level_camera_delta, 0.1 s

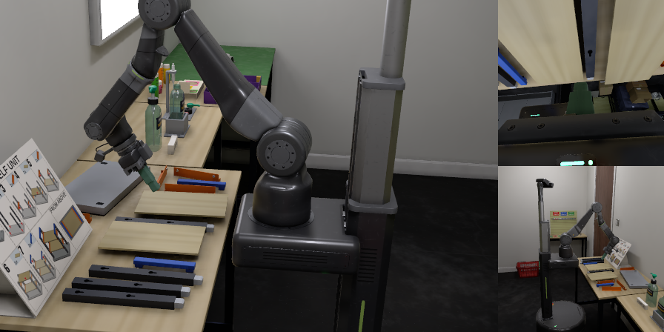R -231 750 1690, 54 84 -4, 10 -1 100, 0. Base. Camera 1669, 1 37 93, 100 -3 0

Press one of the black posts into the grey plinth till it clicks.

R512542519499500495500 B500500500
